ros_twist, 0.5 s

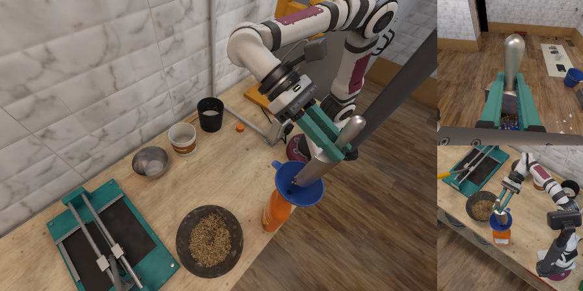R 186 296 467, -67 62 -41, 69 72 -4, 17. Camera 398 493 749, -1 -58 -81, -100 0 2

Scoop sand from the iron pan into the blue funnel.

twist: {linear: {x: 0.005, y: -0.011, z: 0.002}, angular: {x: 0.00, y: 0.00, z: 0.00}}
gripper: {position: 0.000}
